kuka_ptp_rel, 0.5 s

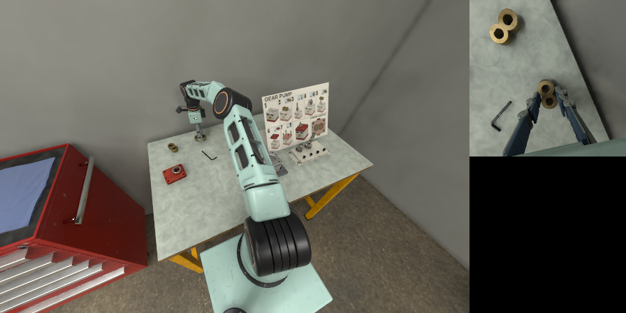R joints 12 71 38 46 -37 72 -63, 710 20 36, 0 0 -100, 98 -21 0, 36. Torso joints 379. Base. Camera -8 105 662, 59 -25 -76, -39 -92 0

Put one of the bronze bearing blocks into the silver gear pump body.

PTP_REL {A1 13.20, A2 -14.38, A3 3.92, A4 25.22, A5 0.14, A6 -6.37, A7 0.90}
GRIP(0.0)
SET_torso({t1 -1.0})
